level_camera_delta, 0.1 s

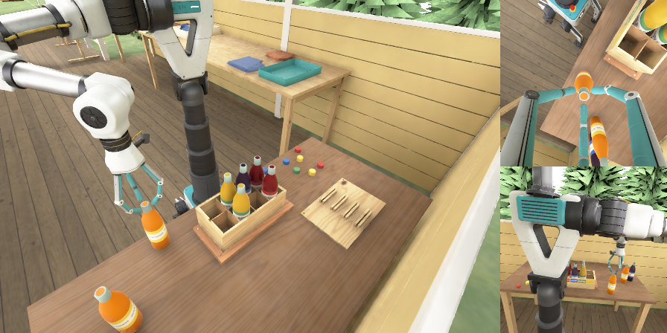R -292 512 427, 0 100 0, 67 0 -74, 36, tips 0 -25 200, 21 12 200, -21 13 199. Base. Camera 721, 1 66 76, 100 -2 0

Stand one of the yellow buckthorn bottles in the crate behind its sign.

R500518501500500500501t500500500i500500500m500499500 B500500500
